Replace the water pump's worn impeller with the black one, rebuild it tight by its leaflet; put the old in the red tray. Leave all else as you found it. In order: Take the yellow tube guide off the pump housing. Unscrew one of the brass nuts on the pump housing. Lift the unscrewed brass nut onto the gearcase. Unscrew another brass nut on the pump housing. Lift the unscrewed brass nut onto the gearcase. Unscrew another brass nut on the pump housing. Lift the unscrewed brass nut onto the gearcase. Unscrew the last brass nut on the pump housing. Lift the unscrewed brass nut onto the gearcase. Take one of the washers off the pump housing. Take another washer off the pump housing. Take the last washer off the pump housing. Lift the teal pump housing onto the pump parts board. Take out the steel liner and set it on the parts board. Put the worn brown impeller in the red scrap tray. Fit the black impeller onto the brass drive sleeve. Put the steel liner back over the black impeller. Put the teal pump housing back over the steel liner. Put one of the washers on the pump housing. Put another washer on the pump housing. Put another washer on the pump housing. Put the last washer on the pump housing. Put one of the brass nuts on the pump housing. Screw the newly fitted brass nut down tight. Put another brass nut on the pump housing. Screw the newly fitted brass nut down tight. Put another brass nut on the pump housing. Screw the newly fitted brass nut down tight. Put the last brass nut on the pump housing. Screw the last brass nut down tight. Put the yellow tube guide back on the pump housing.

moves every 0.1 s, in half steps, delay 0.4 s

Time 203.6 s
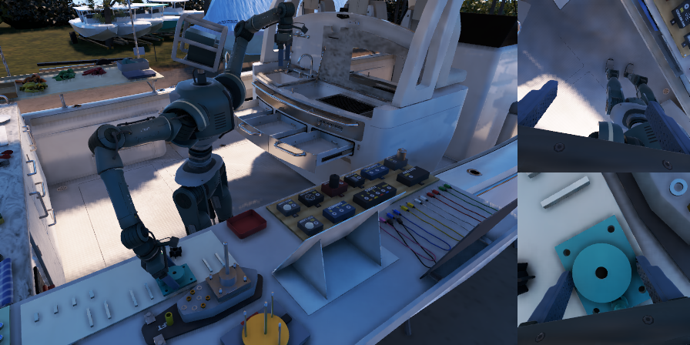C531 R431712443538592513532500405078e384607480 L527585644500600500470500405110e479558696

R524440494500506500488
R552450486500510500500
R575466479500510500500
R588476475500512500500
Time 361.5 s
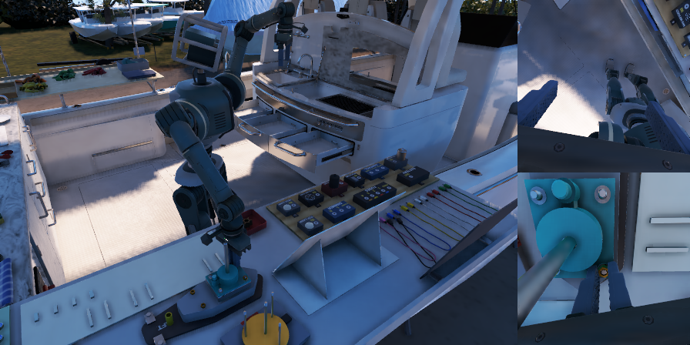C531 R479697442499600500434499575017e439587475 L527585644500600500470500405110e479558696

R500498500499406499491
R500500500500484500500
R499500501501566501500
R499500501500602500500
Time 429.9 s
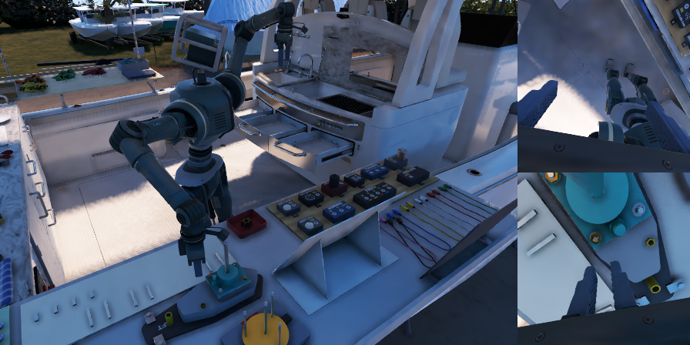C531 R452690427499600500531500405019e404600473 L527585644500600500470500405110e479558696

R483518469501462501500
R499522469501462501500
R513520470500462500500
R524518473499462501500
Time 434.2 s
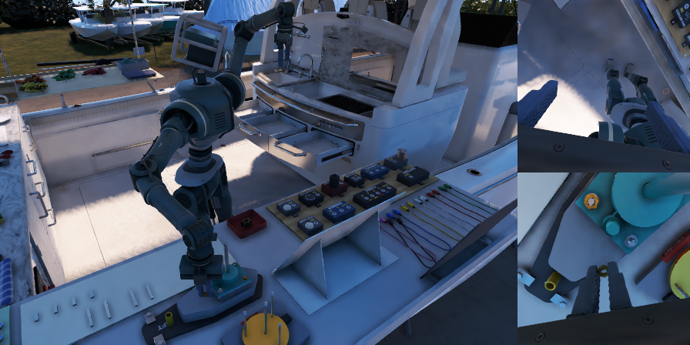C531 R464692413499600500600501508012e414630468 L527585644500600500470500405110e479558696

R507520505501488499500
hold
R500500500
hold
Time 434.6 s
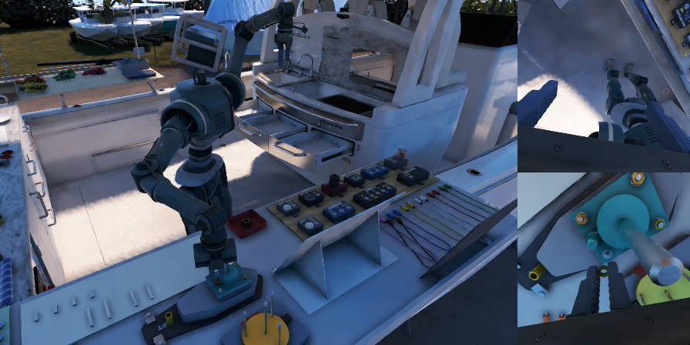C531 R471689418499600500596501527012e416631468 L527585644500600500470500405110e479558696

R500502500
R501514499
R503526500
R501526501
R500520500
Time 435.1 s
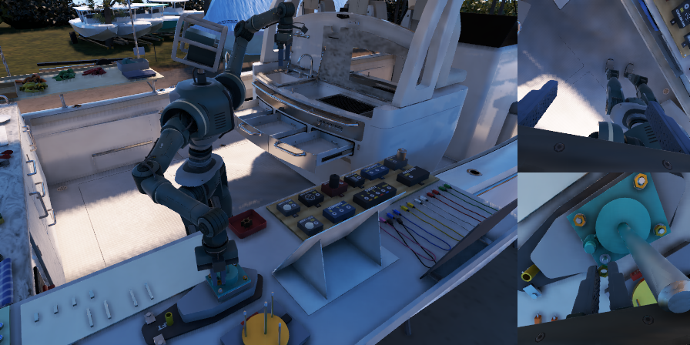C531 R471690418500600500596500529012e416632468 L527585644500600500470500405110e479558696

R500512500
R500510500
R500508500
R500506500
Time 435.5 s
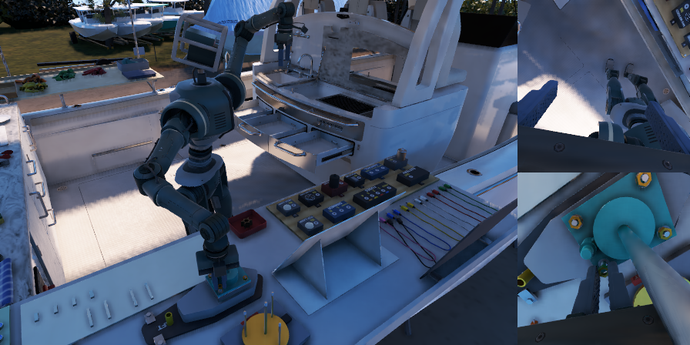C531 R472695418500600500596500529012e417634468 L527585644500600500470500405110e479558696

hold
hold
R500504500500546500500
R500504500500592500500
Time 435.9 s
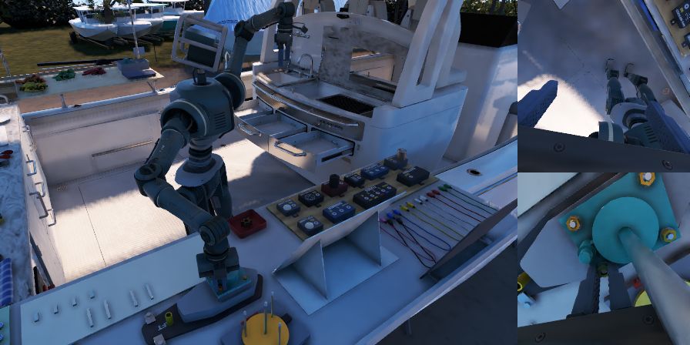C531 R472697418499600500596500529012e417634468 L527585645500600500470500405110e479558696

R499504499500608500500
R499504499500610500500
R499504499500612500500
R499504499500596500510
R499504499500518500506
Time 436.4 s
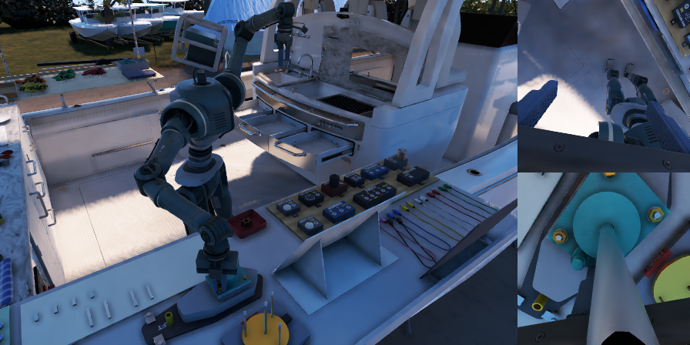C531 R472697418500600500597500475012e417634468 L527585645500600500470500405110e479558696

R500502500500436500500
R501498501500398500500
R500498500500392500500
R500500500500390500500
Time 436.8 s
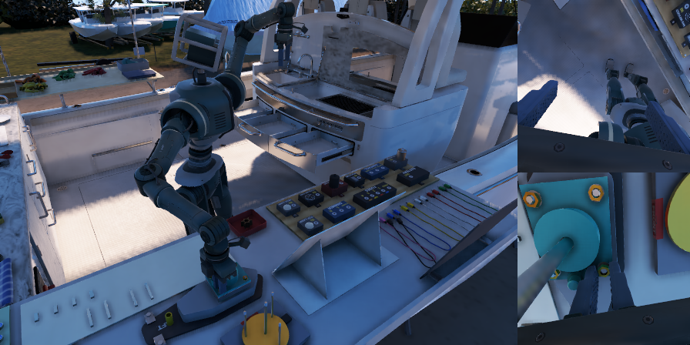C531 R472697418500600500570500429021e417634468 L527585644500600500470500405110e479558696

R501500499500406500491
R501500499500484500500
R500500500500566500500
R500500500500602500500
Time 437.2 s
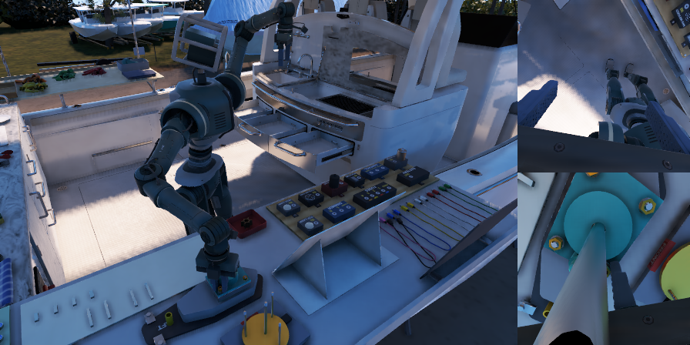C531 R472697418499600500600501501018e417634468 L527585644500600500470500405110e479558696

R500500500500608500496
R500500500500610500500
R500500500500594500510
R500500500500518500506
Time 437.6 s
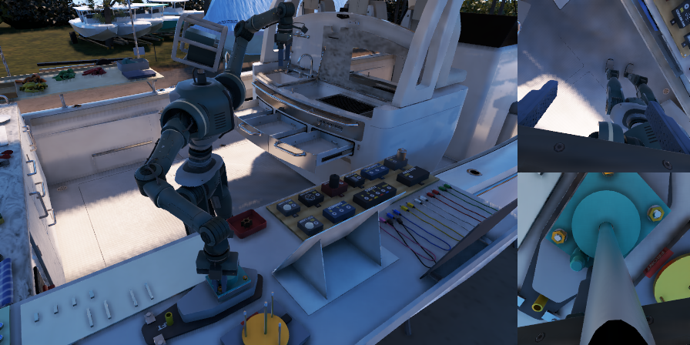C531 R472697418499600500597501474012e417634468 L527585644500600500470500405110e479558696

R500500500500434500500
R500500500500396500500
R500500500500390500500
R500500500500390500500
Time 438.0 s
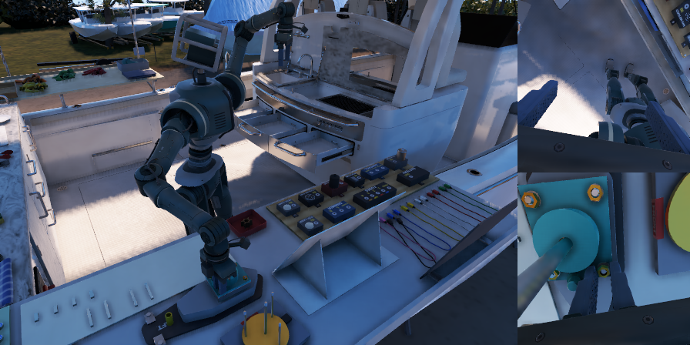C531 R472697418499600500570501428018e417634468 L527585644500600500470500405110e479558696

R500500500500406500491
R500500500500484500500
R500500500500566500500
R500500500500602500500
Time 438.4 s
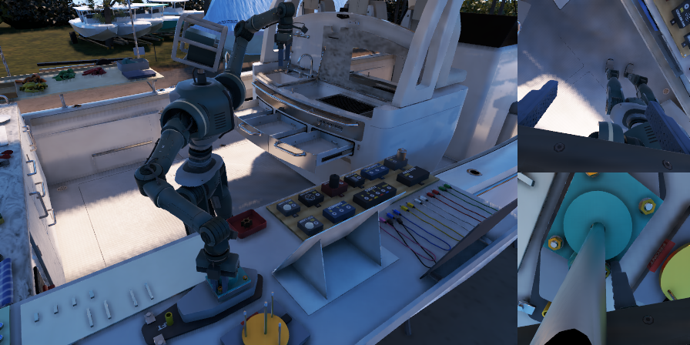C531 R472697418499600500600501501018e417634468 L527585644500600500470500405110e479558696

R500500500500610500496
R500500500500610500500
R500500500500594500510
R500500500500516500506
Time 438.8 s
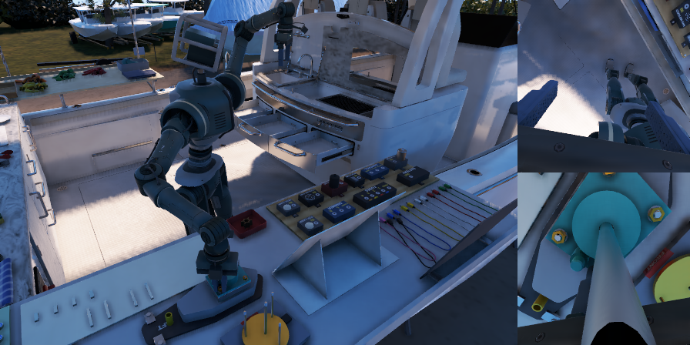C531 R472697418499600500597501474012e417634468 L527585644500600500470500405110e479558696

R500500500500434500500
R500500500500398500500
R500500500500392500500
R500500500500390500500
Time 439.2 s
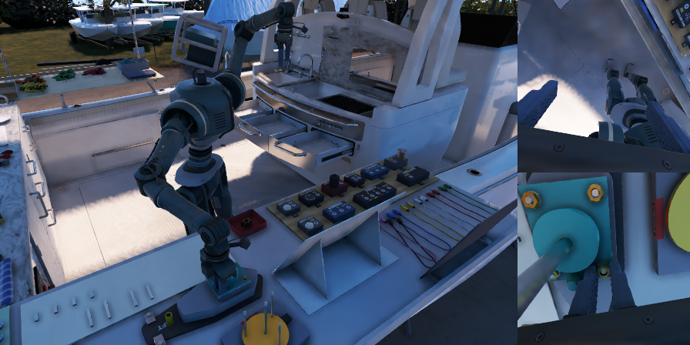C531 R472697418499600500570501428018e417634468 L527585644500600500470500405110e479558696

R500500500500404500491
R500500500500484500500
R500500500500566500500
R500500500500602500500
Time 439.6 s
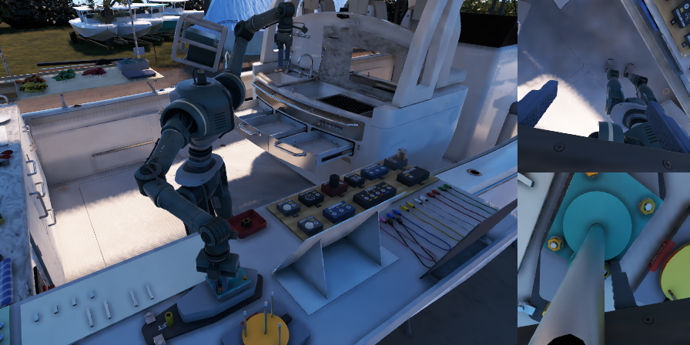C531 R472697418499600500600501501018e417634468 L527585644500600500470500405110e479558696

R500500500500610500496
R500500500500610500500e503510500
R500500500500594500510
R500500500500516500506
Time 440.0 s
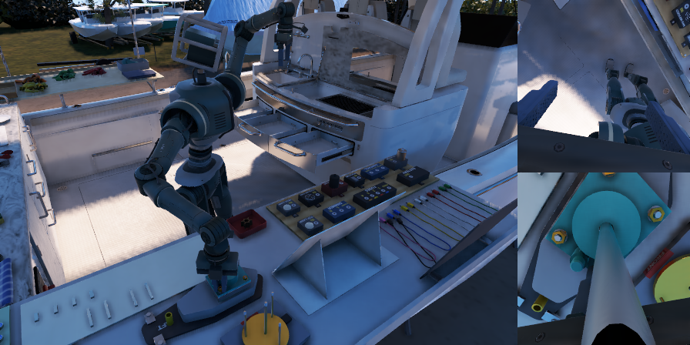C531 R472697418499600500597501474012e417634468 L527585644500600500470500405110e479558696

R500498500500434500500
R500500500500398500500
R500500500500392500500
R500500500500390500500
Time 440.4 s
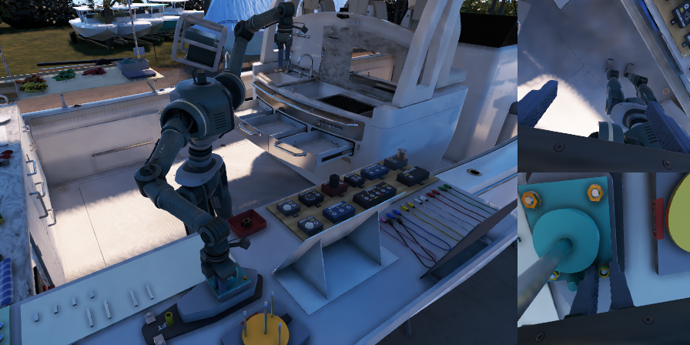C531 R472697418499600500570501428018e417635468 L527585644500600500470500405110e479558696

R500500500500404500491
R500500500500484500500
R500500500500566500500
R500500500500602500500
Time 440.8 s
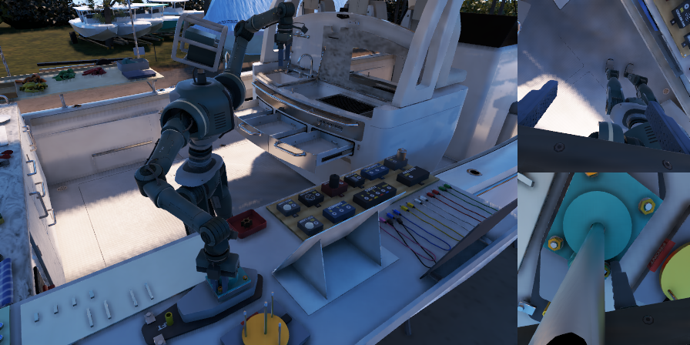C531 R472697418499600500600501501018e417634468 L527585644500600500470500405110e479558696

R500500500500610500496
R500500500500610500500
R500500500500594500510
R500500500500516500506
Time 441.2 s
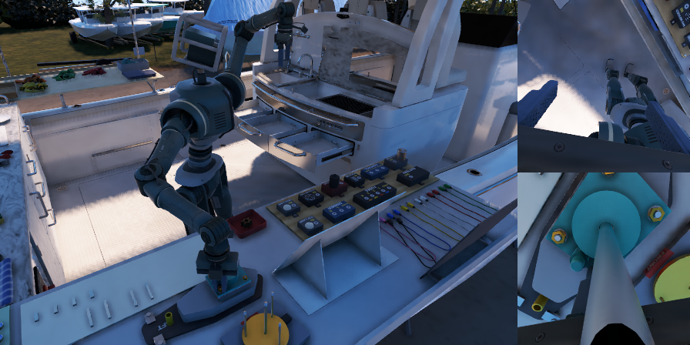C531 R472697418499600500597501474012e417634468 L527585644500600500470500405110e479558696

R500500500500434500500
R500500500500398500500
R500500500500392500500
R500500500500390500500
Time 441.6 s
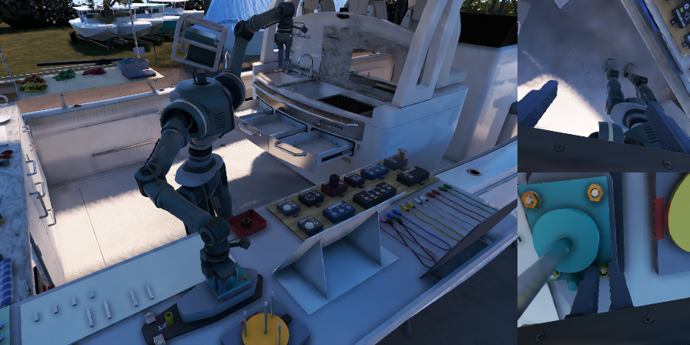C531 R472697418499600500570501428018e417634468 L527585644500600500470500405110e479558696

R500500500500404500491
R500500500500482500500
R500500500500566500500
R500500500500604500500
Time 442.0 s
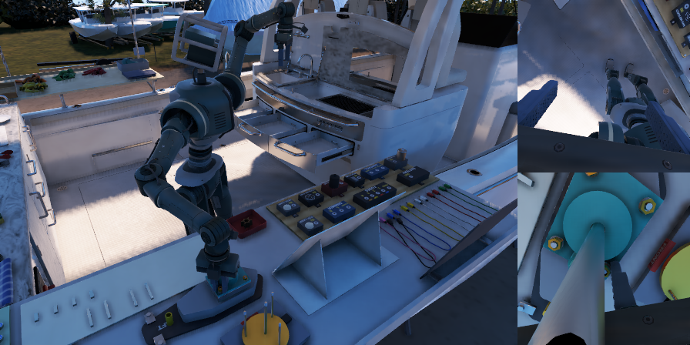C531 R472697418499600500600501501018e417634468 L527585644500600500470500405110e479558696

R500500500500610500496
R500500500500610500500
R500500500500594500510
R500500500500516500506
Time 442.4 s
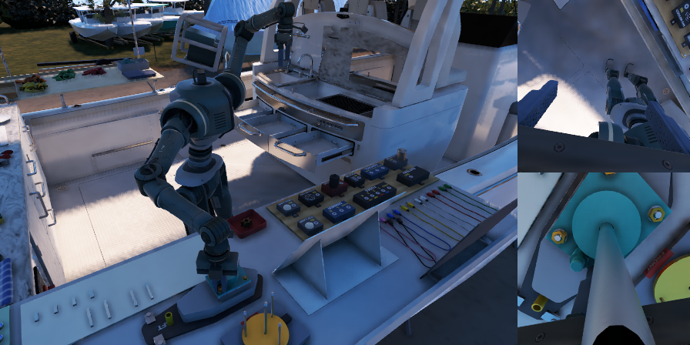C531 R472697418499600500597501474012e417634468 L527585644500600500470500405110e479558696

R500500500500434500500
R500498500500398500500
R500500500500392500500
R500500500500390500500
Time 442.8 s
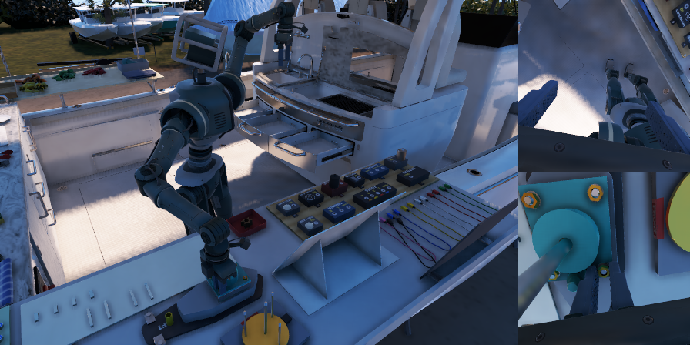C531 R472697418499600500570501428018e417634468 L527585644500600500470500405110e479558696

R500500500500406500491
R500500500500482500500
R500500500500566500500
R500500500500604500500
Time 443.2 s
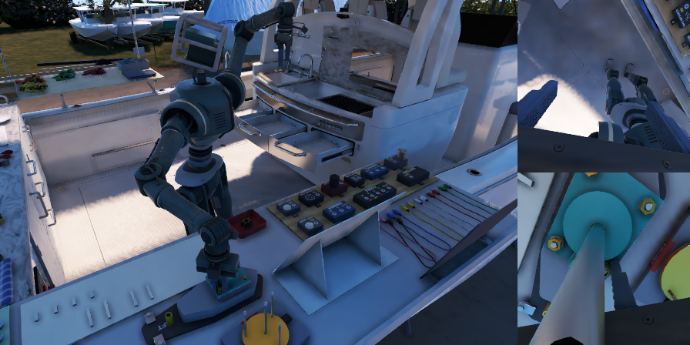C531 R472697418499600500600501501018e417634468 L527585644500600500470500405110e479558696

R500500500500610500496
R500500500500608500500
R500500500500600500500
R500500500500564500500
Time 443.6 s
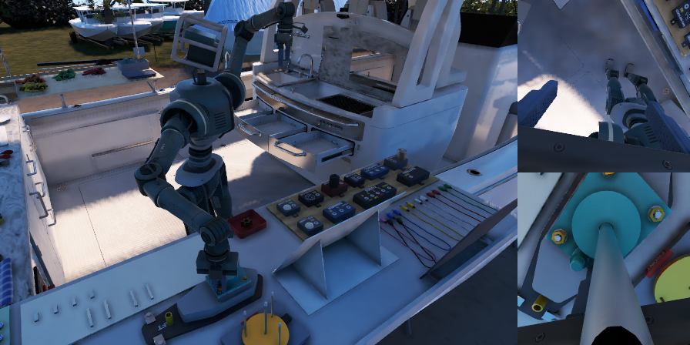C531 R472697418499600500596501474012e417634468 L527585644500600500470500405110e479558696

hold
hold
R500500500500500500500
hold
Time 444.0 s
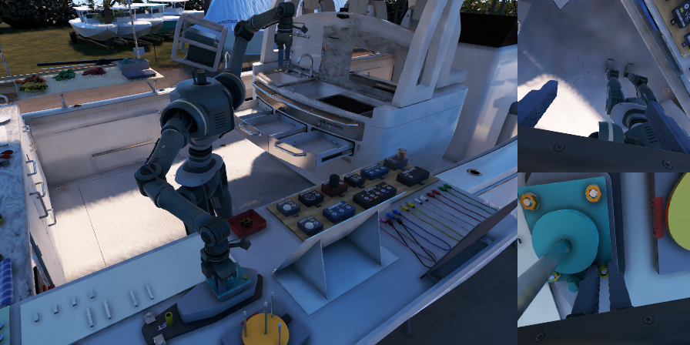C531 R472697418499600500558501419012e417634468 L527585644500600500470500405110e479558696

R500500500500492500510
R500500500500454500506
R500500500500412500500
R500500500500394500500
R500500500500392500500
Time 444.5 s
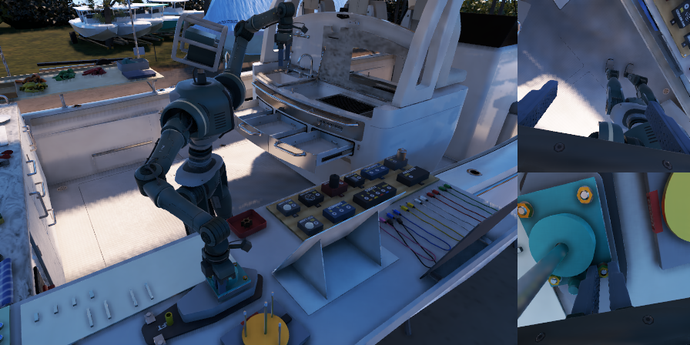C531 R472697418499600500559501419014e417634468 L527585644500600500470500405110e479558696

R500500500500390500500
R500500500500406500491
R500500500500484500500
R501500499500566500500e500508503
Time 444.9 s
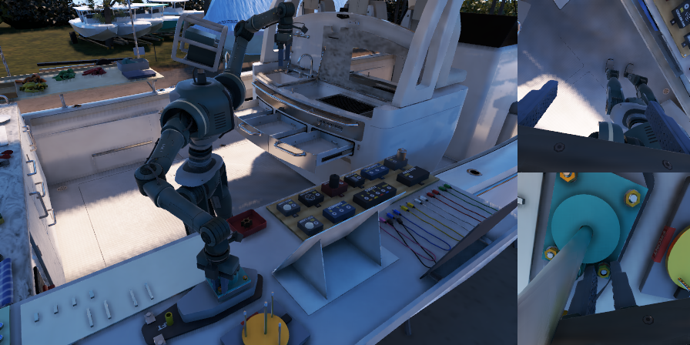C531 R472697418499600500598501480018e417634468 L527585644500600500470500405110e479558696

R501500499500602500500
R500500500500610500496
R500500500500610500500
R500500500500594500510
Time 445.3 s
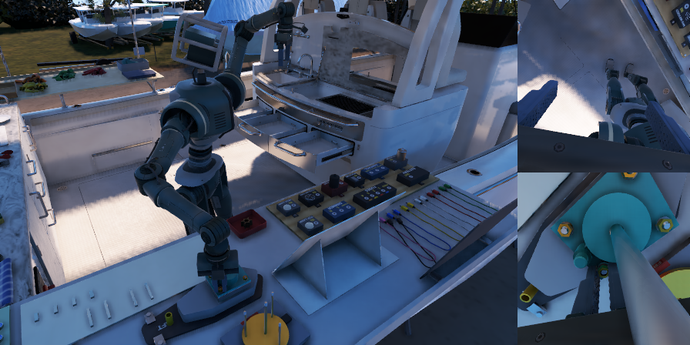C531 R472697418499600500600501495012e417634468 L527585644500600500470500405110e479558696

R500500500500518500506
R500500500500434500500
R500500500500396500500
R500500500500390500500
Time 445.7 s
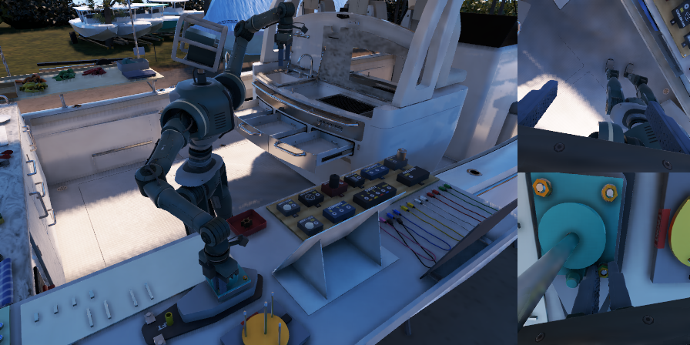C531 R472697418499600500566501425016e417635468 L527585644500600500470500405110e479558696

R500500500500390500500
R500500500500406500491
R500500500500484500500
R500500500500566500500
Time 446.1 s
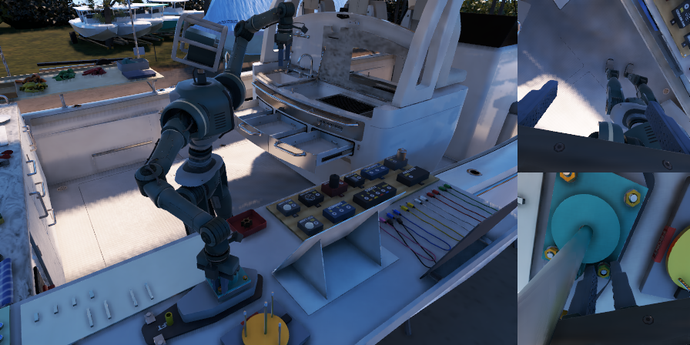C531 R472697418499600500598501480018e417634468 L527585644500600500470500405110e479558696

R500500500500602500500
R500500500500610500496
R500500500500610500500
R500500500500594500510
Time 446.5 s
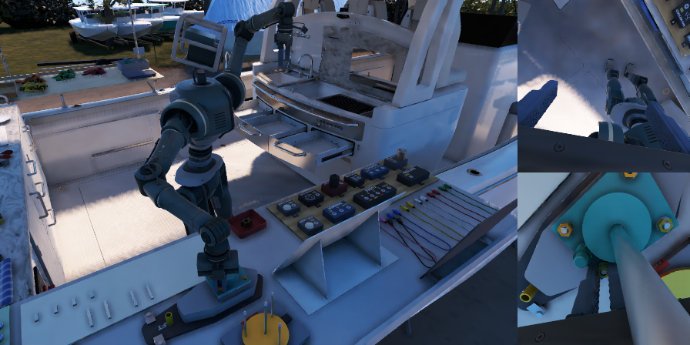C531 R472697418499600500600501495012e417634468 L527585644500600500470500405110e479558696

R500500500500516500506
R500500500500434500500
R501498499500398500500
R500500500500392500500
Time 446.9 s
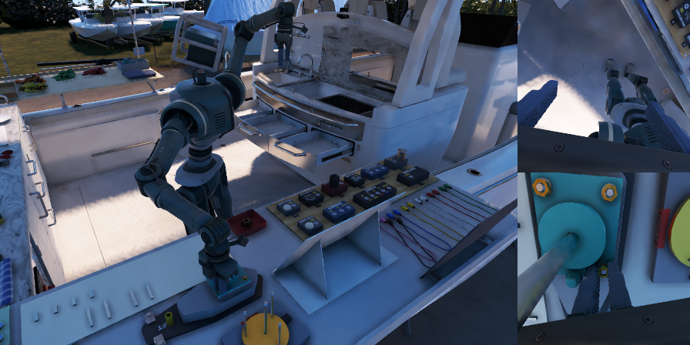C531 R472697418499600500566501425016e417634468 L527585644500600500470500405110e479558696

R500500500500390500500
R500500500500406500491
R500500500500484500500
R500500500500566500500
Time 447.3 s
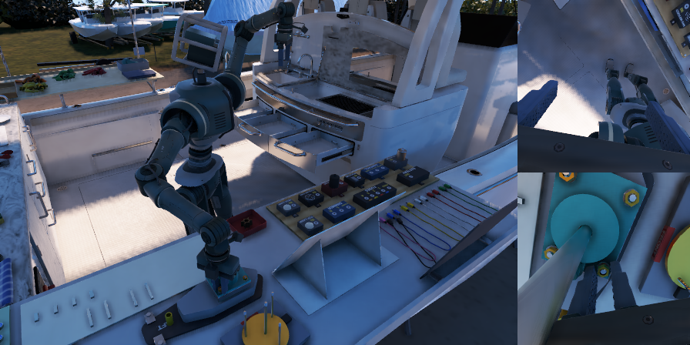C531 R472697418499600500598501480018e417634468 L527585644500600500470500405110e479558696

R500500500500602500500
R501500501500608500496
R501500501500610500500
R501500501500594500510
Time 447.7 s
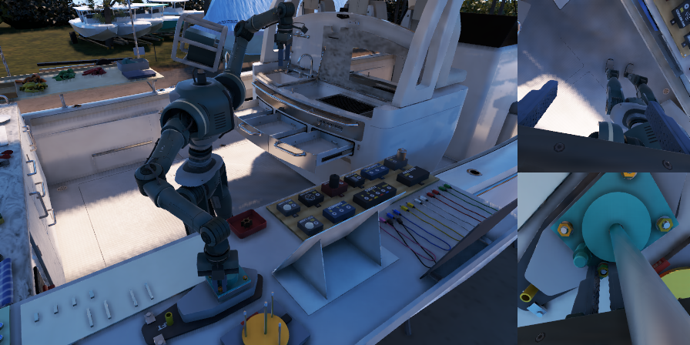C531 R472697418499600500600501494013e417634468 L527585644500600500470500405110e479558696

R501500501500516500506
R500500500500434500500
R499500499499398499500
R499500499500390500500
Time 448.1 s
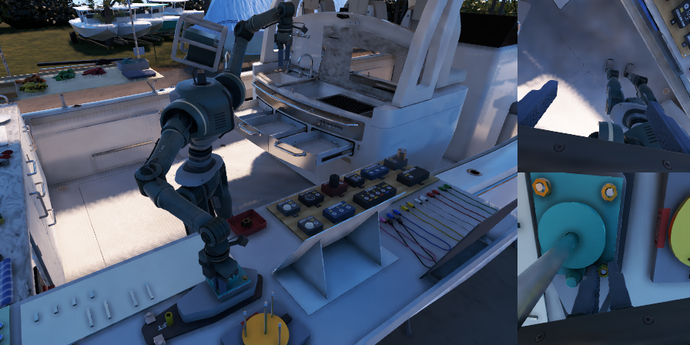C531 R472697418499600500566501425016e417634468 L527585644500600500470500405110e479558696

R500500500500390500500
R500500500500406500491
R500500500500484500500
R500500500500566500500
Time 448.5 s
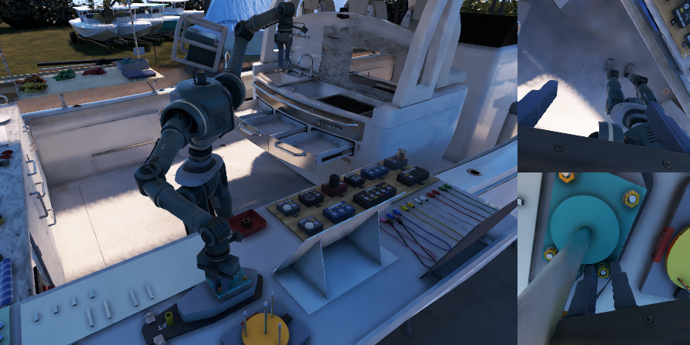C531 R472697418499600500598501480018e417634468 L527585644500600500470500405110e479558696

R500500500500602500500e503512500
R500500500500610500496
R500500500500610500500
R500500500500594500510
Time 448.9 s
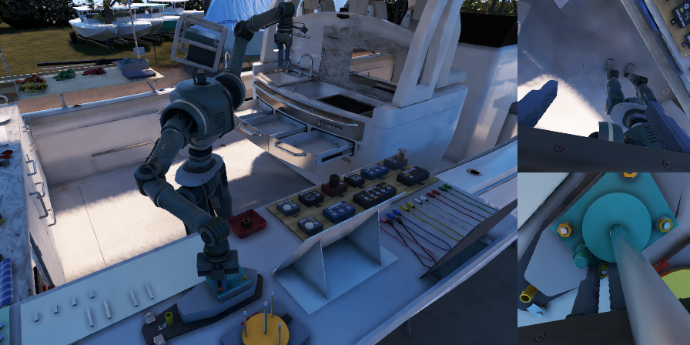C531 R472697418499600500600501494013e417633468 L527585644500600500470500405110e479558696

R500500500500516500506
R500500500500434500500
R501498499500398500500
R501498499500390500500
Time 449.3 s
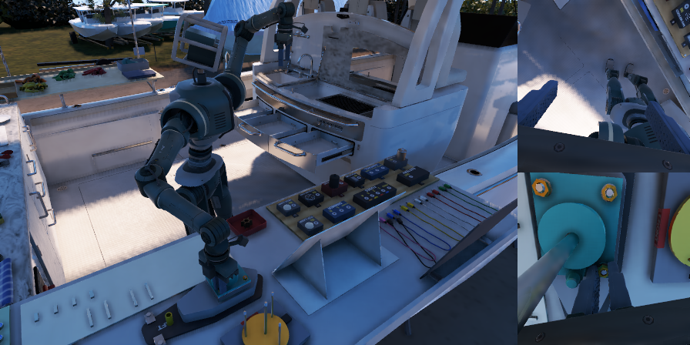C531 R472697418499600500566501425013e417635468 L527585644500600500470500405110e479558696

R500502500500390500500
R499502501500406500491
R500500500500484500500
R500500500500566500500
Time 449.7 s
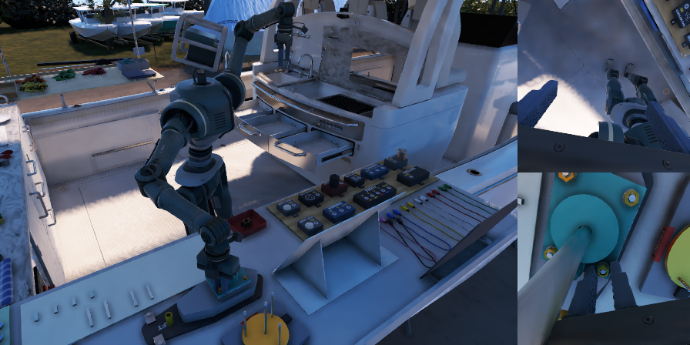C531 R472697418499600500598501480018e417635468 L527585644500600500470500405110e479558696

R500498500500602500500
R500498500500608500496
R500498500500610500500
R500498500500594500510
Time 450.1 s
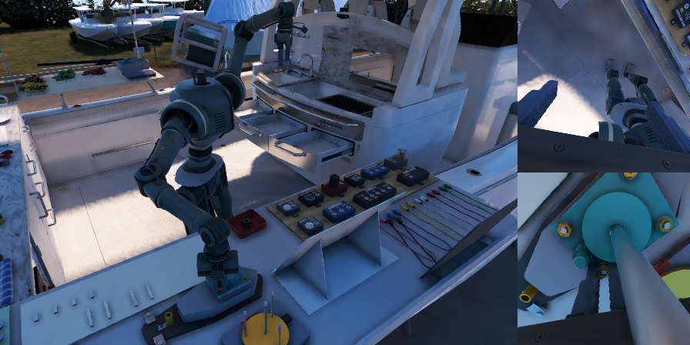C531 R472697418499600500600501494013e417634468 L527585644500600500470500405110e479558696

R500498500500518500506
R501500501500434500500
R500502500500396500500
R500500500500390500500
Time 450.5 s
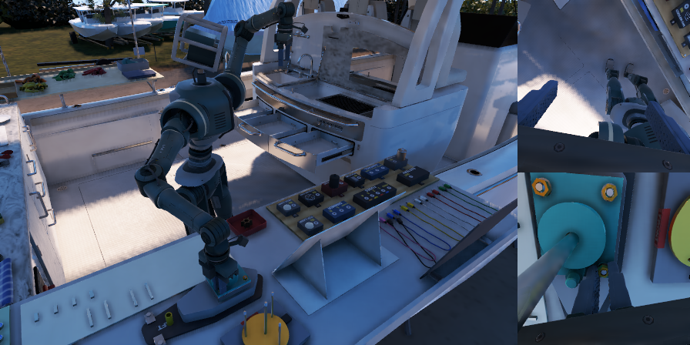C531 R472697418499600500566501425017e417635468 L527585644500600500470500405110e479558696

R500500500500390500500
R500500500500406500491
R500500500500484500500
R500500500500566500500
